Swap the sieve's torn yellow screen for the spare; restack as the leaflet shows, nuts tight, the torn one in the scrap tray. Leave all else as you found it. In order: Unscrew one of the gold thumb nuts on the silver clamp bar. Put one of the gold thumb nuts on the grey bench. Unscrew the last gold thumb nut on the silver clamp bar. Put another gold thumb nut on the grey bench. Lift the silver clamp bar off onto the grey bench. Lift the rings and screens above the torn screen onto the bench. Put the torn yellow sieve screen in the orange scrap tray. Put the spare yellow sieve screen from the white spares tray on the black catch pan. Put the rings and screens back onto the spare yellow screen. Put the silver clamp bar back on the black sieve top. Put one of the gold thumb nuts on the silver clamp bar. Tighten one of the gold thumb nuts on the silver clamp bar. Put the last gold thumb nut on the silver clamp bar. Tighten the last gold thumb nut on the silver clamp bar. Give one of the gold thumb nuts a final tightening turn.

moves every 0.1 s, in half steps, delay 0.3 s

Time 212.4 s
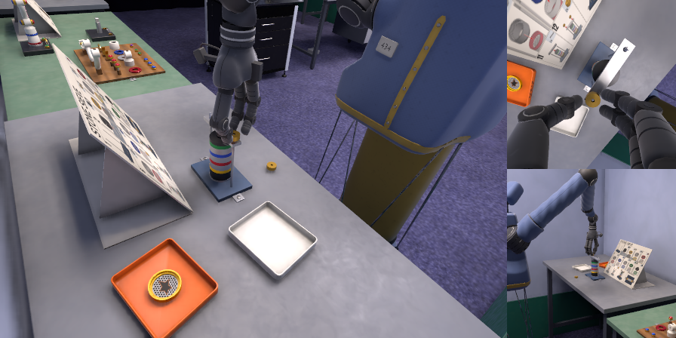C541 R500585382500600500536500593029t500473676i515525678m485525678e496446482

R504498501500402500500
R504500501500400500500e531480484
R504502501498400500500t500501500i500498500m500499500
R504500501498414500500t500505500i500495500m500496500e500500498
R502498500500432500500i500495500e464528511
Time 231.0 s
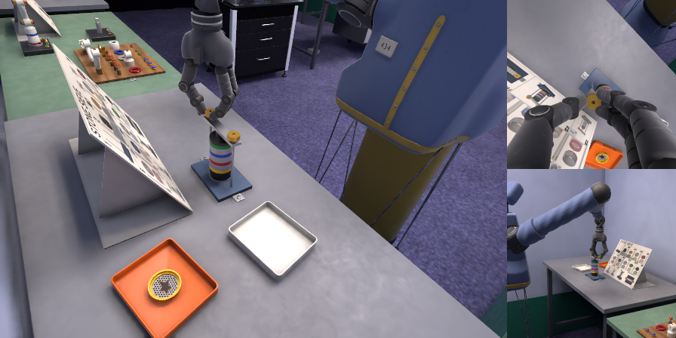C541 R484586405500600500592500460014t500481676i515518678m485517677e473471510

R506498501500594500500e489520505
R506498499500596500500
R506498499502594500500
R506498499502592500500t500516493i500486494m500491497e492518499
R506498499502592500500
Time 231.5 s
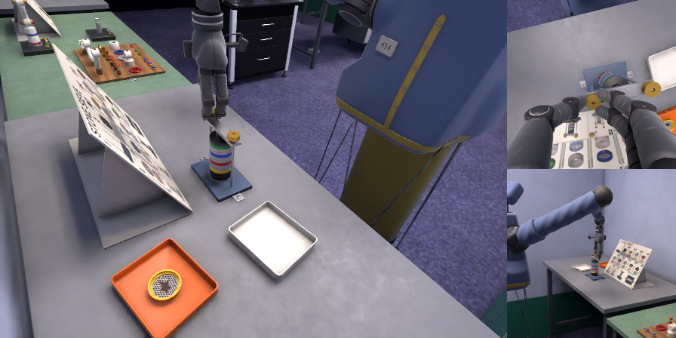C541 R485586405500600500524500403014t500481676i515518678m485517677e470475511

R506498499500592500500e492518503
R506498499500580500500e506488501
R504498499500566500500t500514494i500487495m500492497e521460497
R504498499500542502500t500506498i500494498m500496499
R504496499500516500500t500499500i500500501m500501500
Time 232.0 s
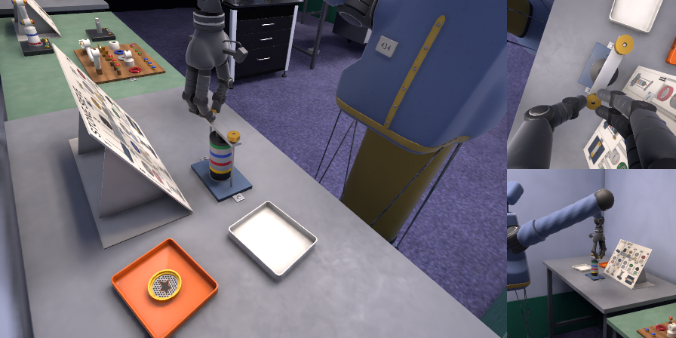C541 R485586405500600500441500419014t500481676i515518677m485518677e468479511

R502496498t500498500i500502500m500501500
R503496496500496500500t500497500i500503500m500502500
R502494498500474500500t500497500i500504500m500504500
R502492498500446500500t500495500i500505500m500507500e506488501
R502494500500426500500t500495500i500504500m500507500e510482501
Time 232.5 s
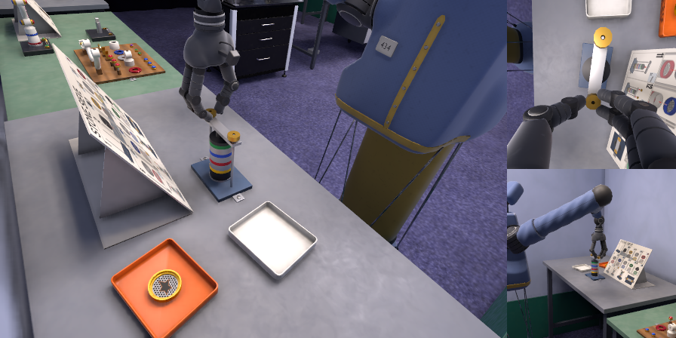C541 R485586405500600500423500437018t500479677i515519678m485519677e471474510

R502494500500412500500t500497500i500503500m500504501
R502496500498408500500m500501501
R500498500498408500500e508486501
R500498500500406502500m500499500
R502496498500406502500
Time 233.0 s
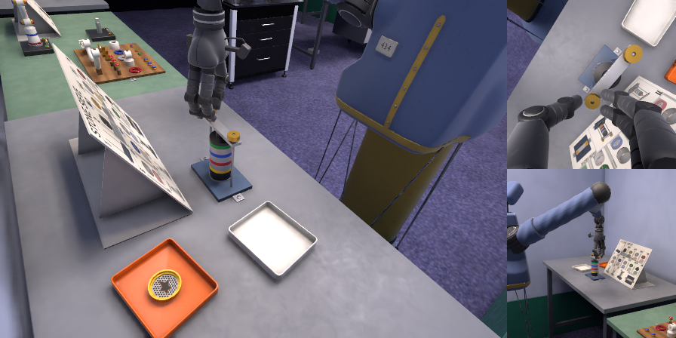C541 R485585405500600500474500403030t500473677i515525678m485527678e473470510

R502496498498406500500e508488501
R500498498498408500500
R502498498500408500500e511484495
R502496498500408500500
R502496498500408500500e513482496
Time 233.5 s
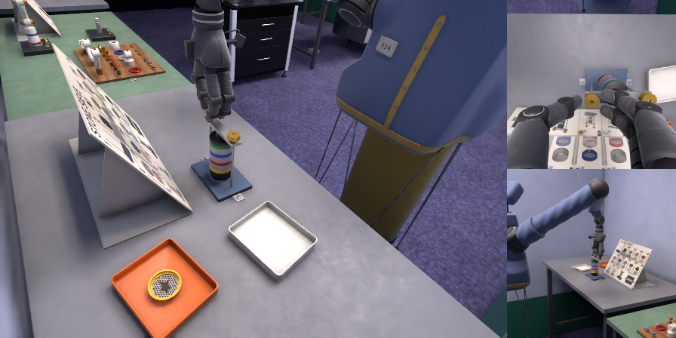C541 R485585404500600500560500420030t500473677i515525678m485526678e476466509

R502498498500408500500
R502496498498408500500e513482494
R502496498498406500500
R504496499498404502500
R504498499498404502500e513484494
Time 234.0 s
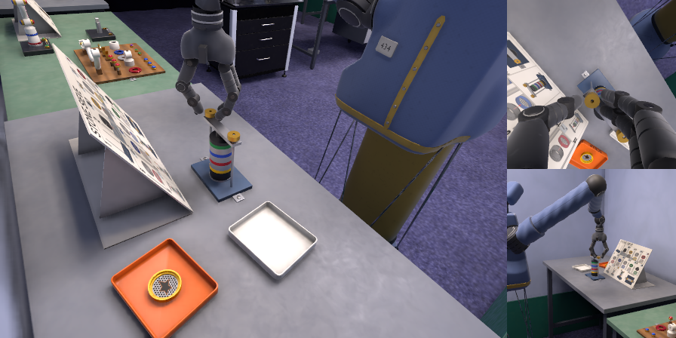C541 R485585404500600500600500496030t500473677i515525678m485526678e479461508

R504498499500404500500
R504496499500402500500e518480490
R504496499498404500500
R504496499498404500500e517480494
R504498501500402500500
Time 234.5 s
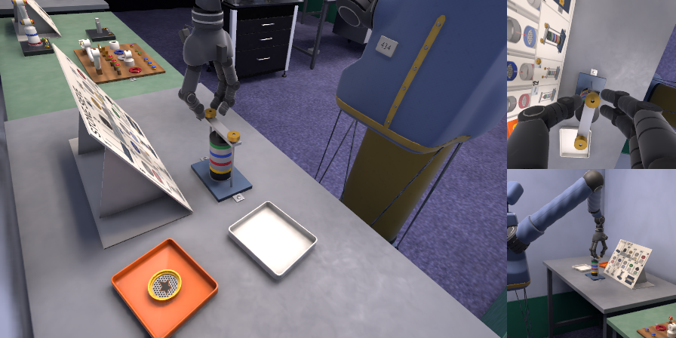C541 R485585404500600500564500577030t500473677i515525678m485526678e484455506

R504496499500402502500
R504498499498404500500e517482494
R504496501498402500500
R504496501498402500500
R504498503500404500500e518482490
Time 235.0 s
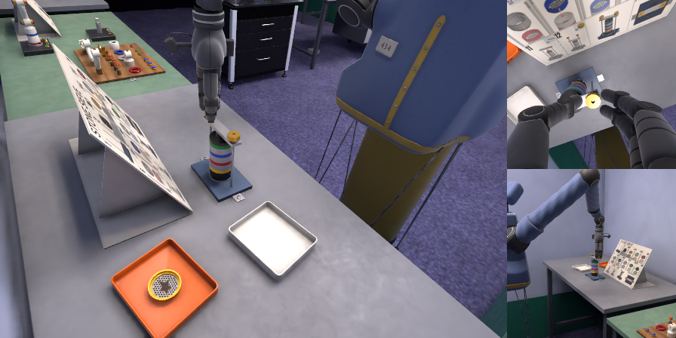C541 R485585403500600500476500597030t500473677i515525678m485526678e489448503

R504498501500404500500
R504498501498402502500e522480489
R504500501498402500500
R502498502500412500500t500505500i500495500m500495500e502498498
R502498500500430500500e470528514
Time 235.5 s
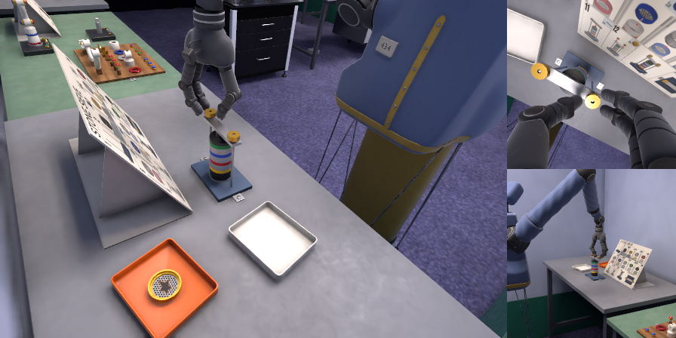C541 R486585404500600500408500538030t500473677i515525678m485526678e495442501

R502498500500454500500t500505500i500495500m500495500e455542520
Rt500505500i500495500m500495500e463536515
Rt500501500i500495500m500495500
R504498499i500495500m500495500
Rt500503499i500499500m500499500
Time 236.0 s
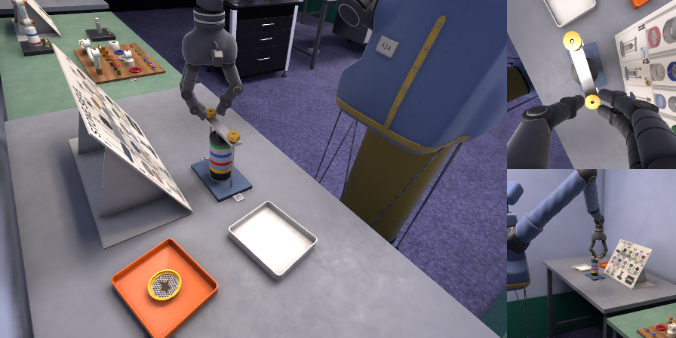C541 R485585404500600500403500475021t500477677i515520678m485521678e493444502

R504498501500500500500t500510497i500495498m500495498
Rt500516494i500490496m500490496
R502500498500516500500t500519492i500486494m500486494e477524505
R502500498500546500500
R502498498500572500500t500518493m500485494
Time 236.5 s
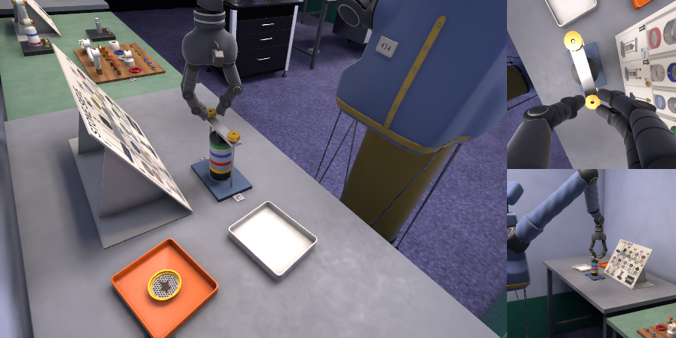C541 R486585404500600500403500475018t500478677i515518678m485519679e492446503

R502498498502590500500m500486495
R502498498502598500500
R502498498502596500500e479524503
R502498498500598500500
R502498498502598502500
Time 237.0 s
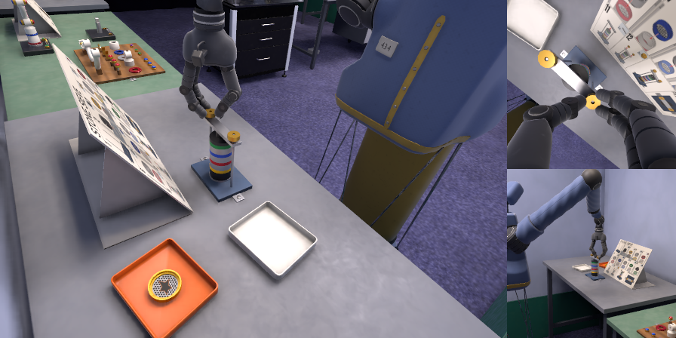C541 R486585404500600500406500533015t500480676i515516677m485518678e486452505

R502500498502596500500e484522502
R502500498502596500500
R504498501502598500500
R504500501500598500500e483524504
R504500501500598500500
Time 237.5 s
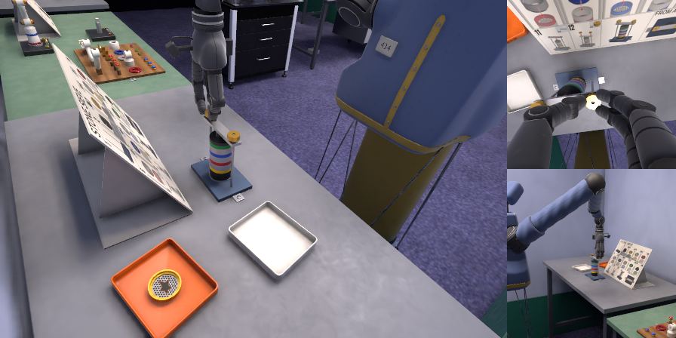C541 R485585404500600500471500596015t500480676i515517677m485518678e481458507

R504498501502596500500
R504500499502594500500e486524498
R504500499502592500500
R504500499502594500500
R504500499502594500500e486522502
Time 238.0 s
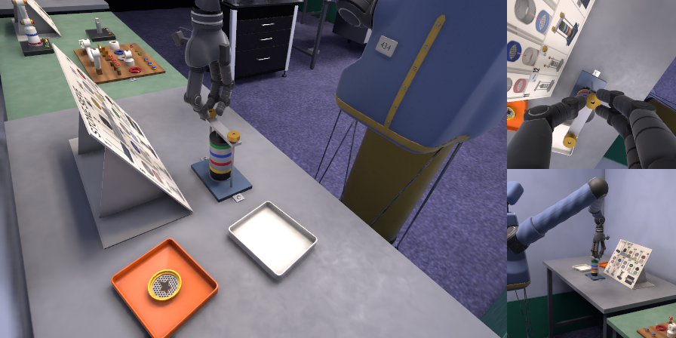C541 R484585404500600500559500581015t500480676i515517677m485518678e477464509

R504500499500592500500
R506500499500592500500e487520504
R504500499500592500500
R504500499502592500500
R506500499502594500500e488522500
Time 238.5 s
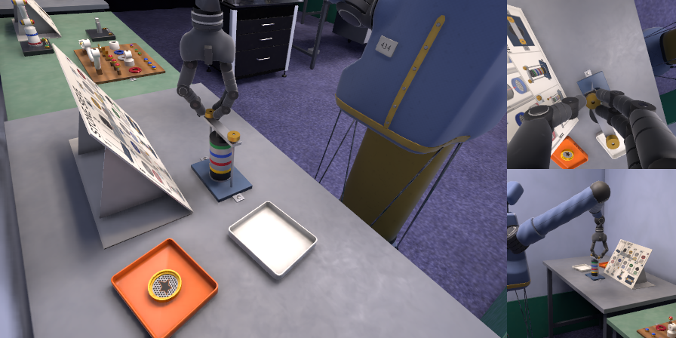C541 R484585404500600500600500504015t500480676i515517677m485518678e474469510

R506500499500594500500
R504500499500594500500e489520505
R505500497500592498500
R505500497500594500500e490520501
R505500497500594500500
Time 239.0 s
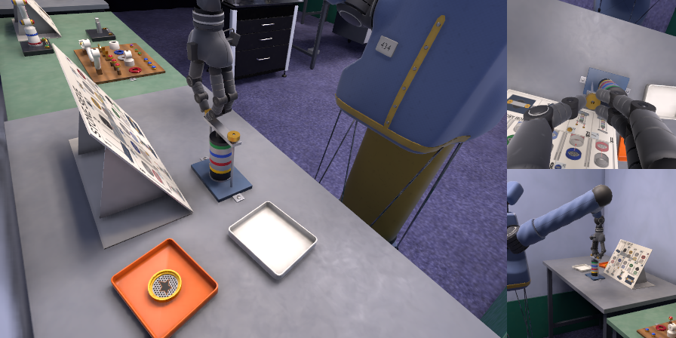C541 R485585405500600500566500424015t500480676i515517677m485518678e471474510

R505500497500594500500e490520503
R505500497500594500500
R505500497502592500500e492516499
R505500497502588500500e498504498
R505500497500576500500e512476500
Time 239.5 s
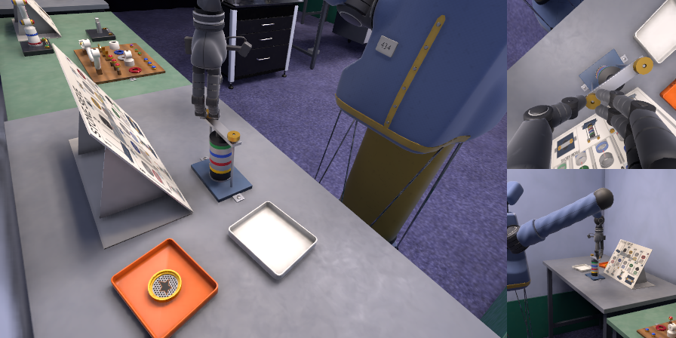C541 R485585405500600500481500402015t500480676i515516677m485517678e469478511

R504500499500558500500t500512495i500492497m500490496e524452501
R504498499500532500500t500504499i500498499m500497499
R502498498t500499500i500501500m500501500
Rt500497500i500502500m500501500
R502496498498490502500t500497500i500503500m500503500e502496502
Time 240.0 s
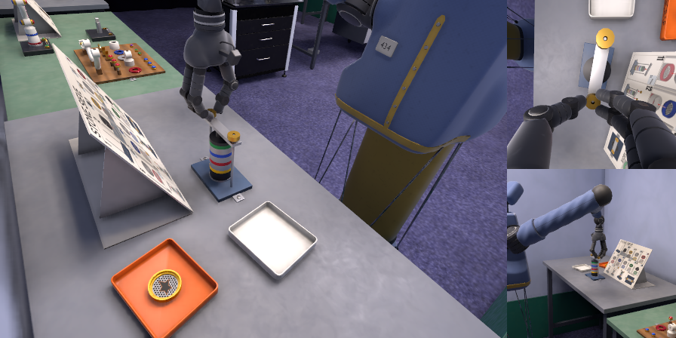C541 R486585405500600500423500436015t500480676i515517677m485518678e471474510

R504494501498462502500t500496500i500505500m500505500
R504494501500436500500t500495500i500508501m500506500e508488501
R502496500500420500500t500497500i500506501
R500496500500410500500e508486499
R500496500500406500500i500501500
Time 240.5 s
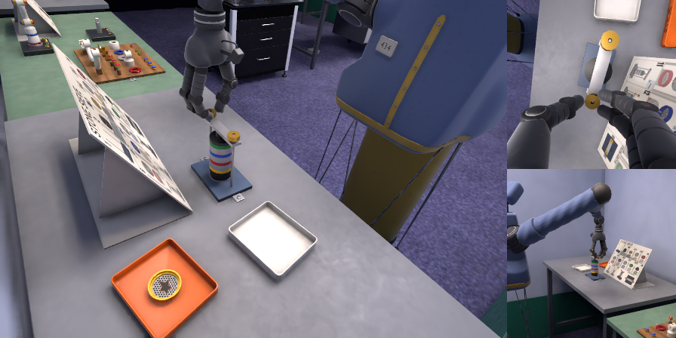C541 R485585405500600500436500424024t500475677i515521677m485522678e472472510

R502496498498406500500e508484499
R502496498498408500500
R502498500500406500500e510484497
R500498500500408500500
R500496498498408500500e510486497
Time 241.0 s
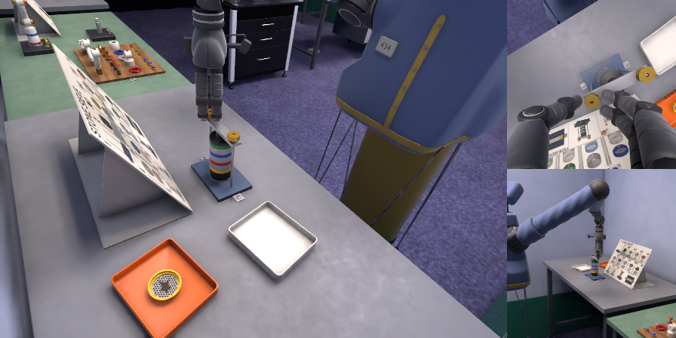C541 R485585405500600500516500401031t500473677i515525678m485526678e475467509

R502496498498408500500
R502496498500408502500e511484494
R502498498500406502500
R503498496498406500500e513482494
R502498498498404500500
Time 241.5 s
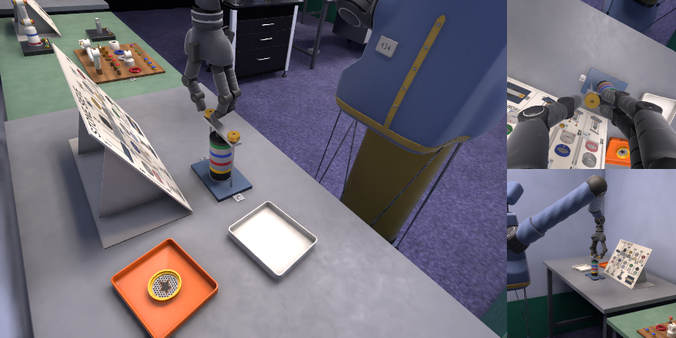C541 R485585404500600500587500451031t500473677i515525678m485526678e478462509

R504496499500404500500
R504496499500402500500e515482492
R504496499498404500500
R504496499498404502500e517480494
R502498498498402502500
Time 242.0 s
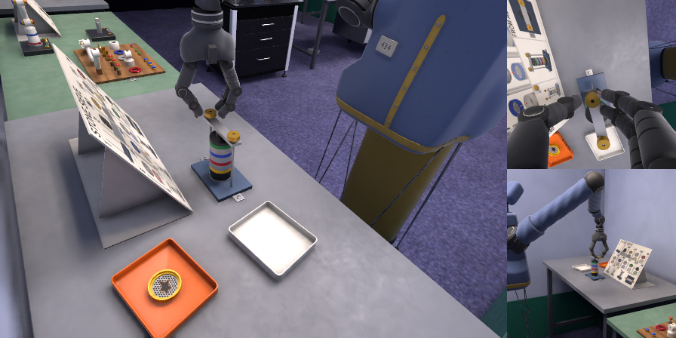C541 R485585404500600500592499540031t500473677i515525678m485526678e482456507

R504498499500402500500e518480490
R504496499500402500500
R504496499498402500500e519480493
R506498501498404500500
R506496501500404500500
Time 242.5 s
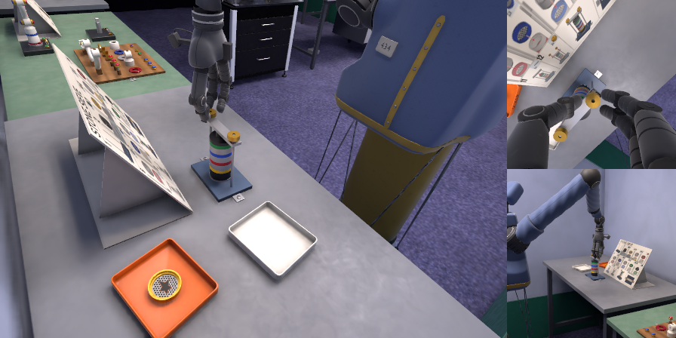C541 R485585404500600500523500597031t500473677i515525678m485526678e488450504

R504496501500404500500e520480489
R502498500498402500500
R504498503498402500500e520480491
R504500501498402500500
R502498500498402502500
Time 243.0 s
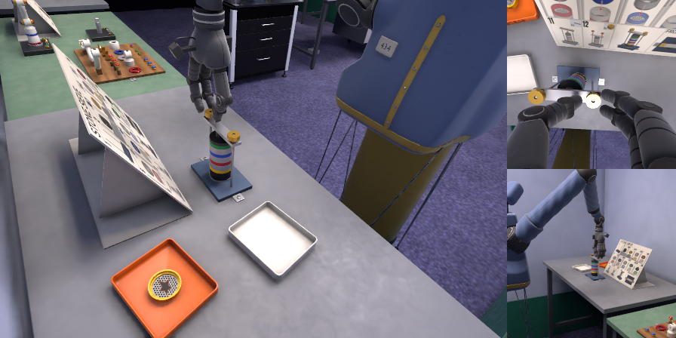C541 R485585404500600500435500576031t500473677i515525678m485526678e494443501

R502498500500406502500t500505500i500496500m500496500
R504498501500422500500t500506500i500495500m500495500e490510503
R504500501500440500500i500495500m500495500e457538520
R502500502500468500500t500506500i500495500m500495500e455540520
Rt500506500i500495500m500499500e472528510
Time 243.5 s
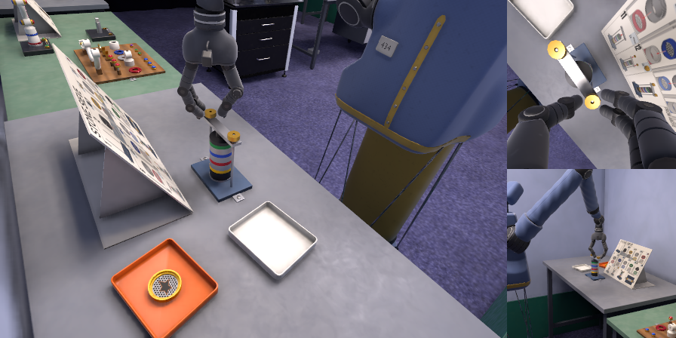C541 R486585404500600500400500495027t500475677i515524678m485524678e500438498

Rt500501500i500495500m500501500
Rt500500499i500499500
Rt500508497i500495498m500493498
Rt500515494i500491496m500488496
R502498500500506500500m500488496e488512502
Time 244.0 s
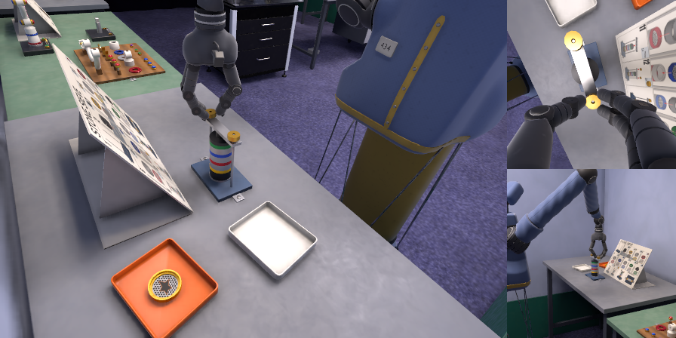C541 R486585404500600500403500475018t500479678i515519679m485521678e493444502

R502498498500532500500i500491497e457544516
R502498498500560500500i500491497e434572525
R500498498500580500500t500515494i500490496m500489496
R502500498502594500500t500517493i500488495m500487495
R503498496502598500500t500518493m500488496
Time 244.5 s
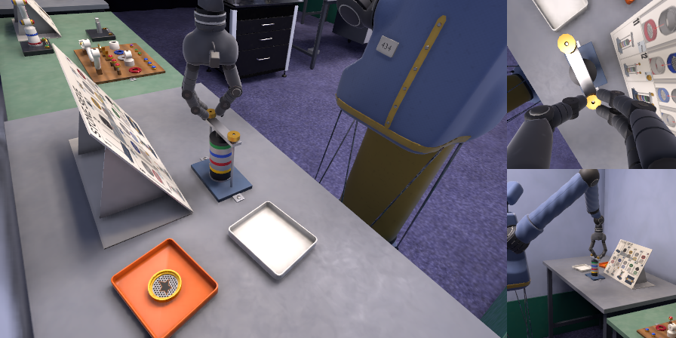C541 R486585404500600500400500492015t500481676i515517678m485519678e489448504

R502498498502598500500
R502500498502596500500e481526503
R502500498502596500500
R502498500502598502500e485522504
R502498500500596502500
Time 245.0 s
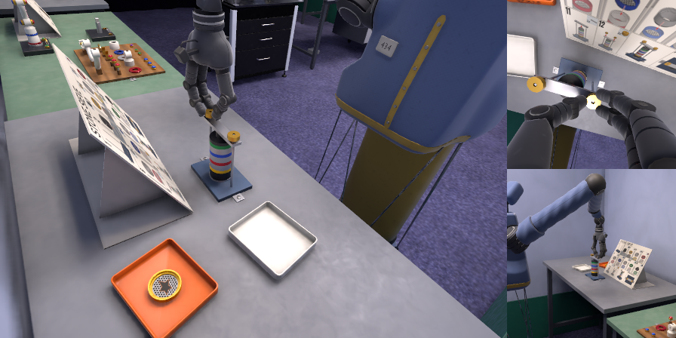C541 R485585404500600500431500573014t500481676i515517677m485518678e480459507

R502500500500596500500e483524504
R502500500502598500500
R504500501502596500500
R504500501502592500500e496508499
R504500501502588500500e500500498
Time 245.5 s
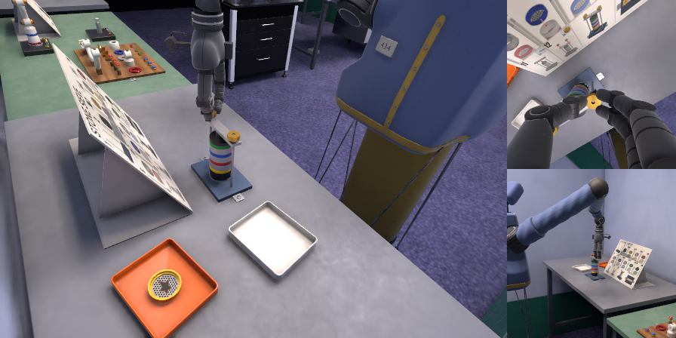C541 R485585404500600499517500598014t500481676i515517677m485518678e476465509

R504498499502588500500
R504500499500590500500e487522504
R504500501500592500500
R506498499502592500500e488520502
R506500499502592500500
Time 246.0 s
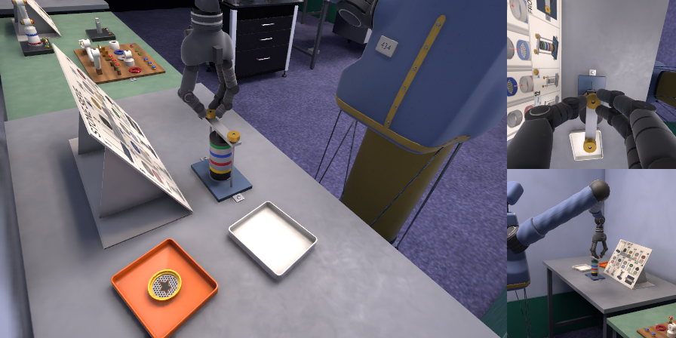C541 R484585404500600500587500550014t500482676i515517677m485518678e474468509

R506500499502592500500e488520502
R506500499500592500500
R506500499500594500500e490520501
R505500497500594500500
R505500497500594500500
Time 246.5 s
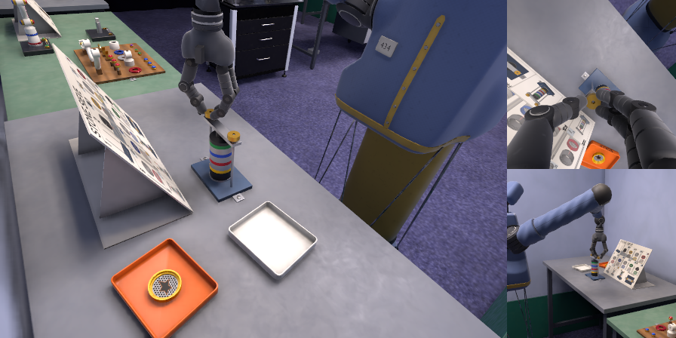C541 R484585405500600500593500464014t500481676i515517677m485518678e472472510

R505500497500592500500e490520503
R505500497500592498500
R505500497500594498500e492518501
R505500497502594500500
R505498497502592500500e494512497
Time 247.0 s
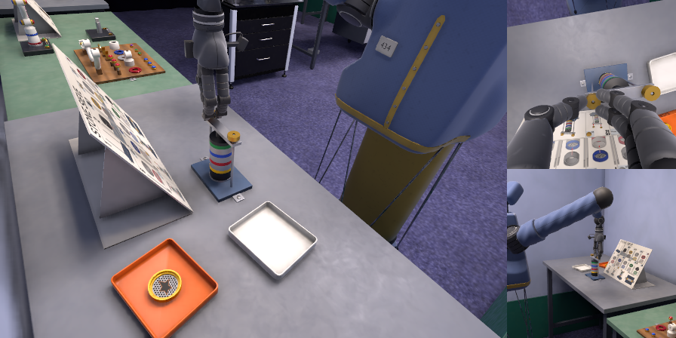C541 R485585405500600500531500405014t500481676i515517677m485518678e469477510

R505500495500590500500e506488501
R503500496500584502500e514470500
R503498496500572502500e523456497
R503498496500552500500t500511496i500493497m500492497e518466501
R502498498500526500500t500502500i500499500m500499500
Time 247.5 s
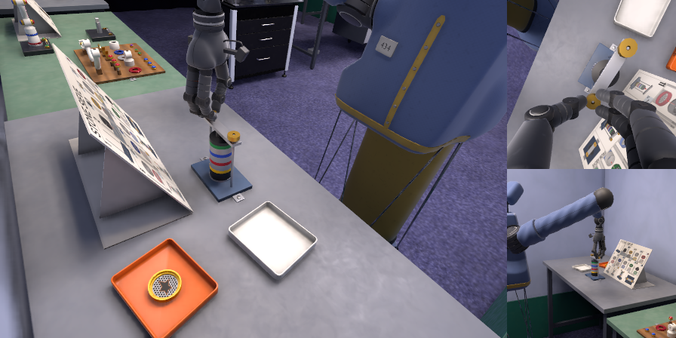C541 R485585405500600500446500416014t500481676i515517677m485518677e469478510

R500498498t500499500i500501500m500501500
R500496498498498500500t500498500i500502500m500502500
R502496498498484500500t500497499i500504500m500504500
R502494498500456502500t500495499i500507500m500507500e504492501
R502494498500432502500t500494499
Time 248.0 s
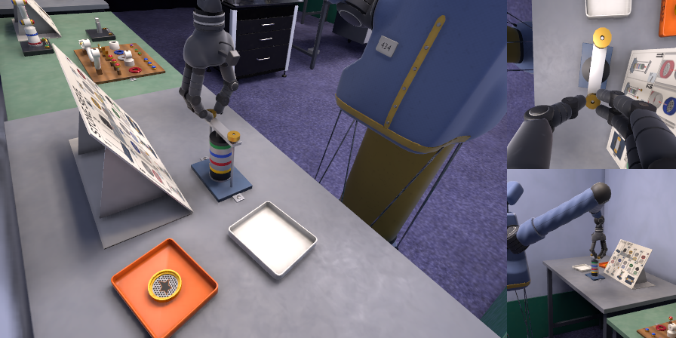C541 R485585405500600500422501437017t500479677i515517677m485519678e472471509

R504494501500418500500m500503500e508484501
R502496502498410500500t500498500
R500496500498406500500e510484501
R500498500500406500500t500501500
R502498498500406500500e511484495
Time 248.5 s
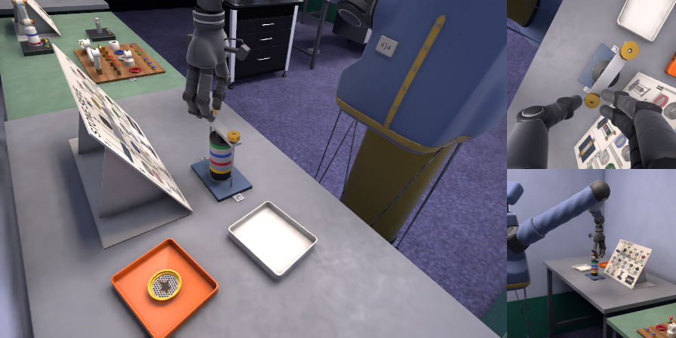C541 R485585405500600500467500406030t500472676i515524677m485525678e474468509

R502496498500408500500
R502496498498406500500e510484497
R502498498498406500500
R500498498498408502500e513484496
R502496498500408502500
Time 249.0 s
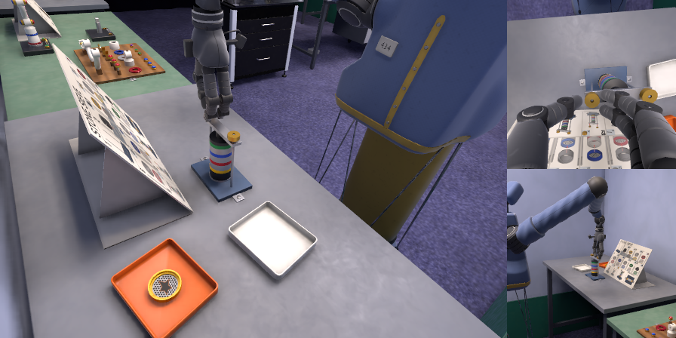C541 R485585404500600500554500416030t500473676i515525678m485525678e477463509

R502496498500408500500e513482494
R502496498498406500500
R502498498498404500500e513482494
R504498499500404500500
R505496497500404502500
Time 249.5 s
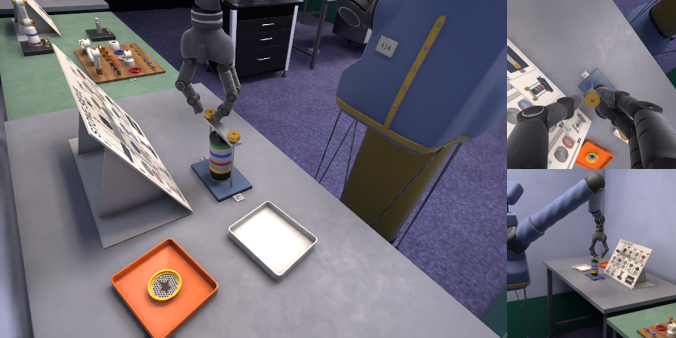C541 R484585404500600500599500489030t500473676i515525678m485525678e481457507

R504496499498404502500e517482494
R504498499498402500500
R504496499500402500500e518480490
R504496499500402500500
R504496499498402500500e519480493
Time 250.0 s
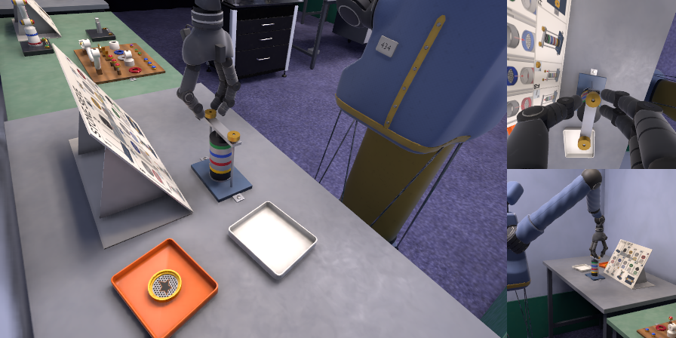C541 R485585404500600500568500573030t500473676i515525678m485525678e486451505

R504498501498404500500
R504496501498402500500
R504498501498402500500e522480489
R504496501498404502500
R506496501500404502500
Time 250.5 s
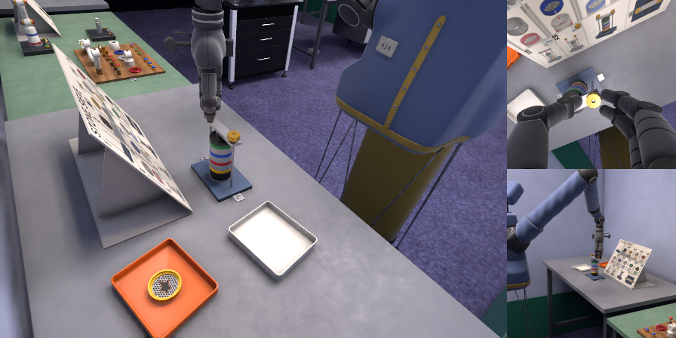C541 R485585404500600500481500598030t500473676i515525678m485525678e492445502

R504500501500402500500
R502500500498402500500e520482485
R502500502498404500500
R504500503500408500500t500504500i500496500m500496500e512492490
R504500501500422500500e481518507
